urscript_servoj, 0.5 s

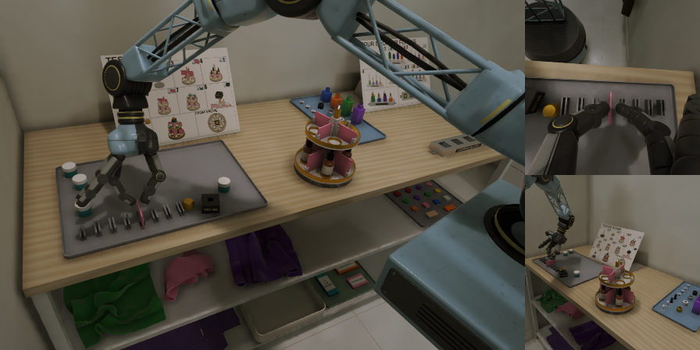R joints -17 65 12 66 9 68 -60, 723 386 85, -42 18 -89, 21 97 10, 8, tips 0 -17 175, 30 122 159, 0 15 178, -30 122 159. Torso joints 583. Camera 40 601 684, 60 -53 -60, -60 -79 10
servoj([-0.2945, 1.1384, 0.2157, 1.1507, 0.1561, 1.1947, -1.0456])
rq_move(241)
set_thumb([0.000, -0.017, 0.175])
set_index([0.030, 0.122, 0.159])
set_middle([0.000, 0.015, 0.178])
set_ring([-0.030, 0.122, 0.159])
set_torso([0.583])

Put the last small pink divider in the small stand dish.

servoj([-0.2912, 1.1390, 0.2176, 1.1572, 0.1580, 1.1809, -1.0499])
set_index([0.030, 0.125, 0.156])
set_middle([0.000, 0.014, 0.178])
set_ring([-0.030, 0.125, 0.156])
